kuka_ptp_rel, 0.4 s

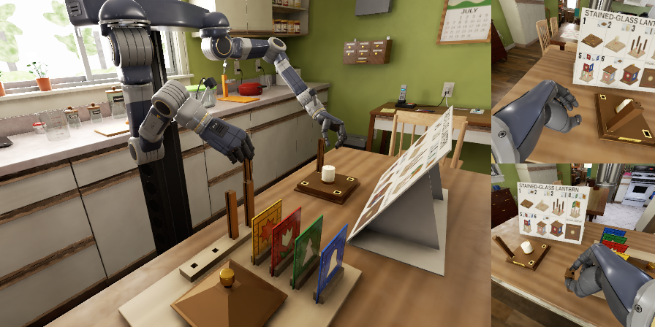R joints 22 -2 -1 125 34 -86 11, 413 -176 179, 10 56 -83, 98 -18 0, 4, tips 15 31 124, 16 58 125, 6 44 69, -9 40 62, -18 35 59. L joints 63 82 -129 83 40 5 100, 551 244 98, 15 -66 -73, -97 -22 1, 16, tips 15 -31 124, 21 -62 126, 4 -62 125, -12 -63 122, -28 -65 109. Torso joints 699. Base. Camera 751 -760 439, -47 80 -39, 87 49 -5

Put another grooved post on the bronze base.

R: PTP_REL {A1 -2.45, A2 9.22, A3 -2.28, A4 -8.83, A5 6.91, A6 -6.21, A7 -7.71}
R: GRIP(0.0)
L: PTP_REL {A1 0.06, A2 -0.01, A3 0.02, A4 0.05, A5 -0.02, A6 -0.02, A7 -0.03}
L: GRIP(15.6)
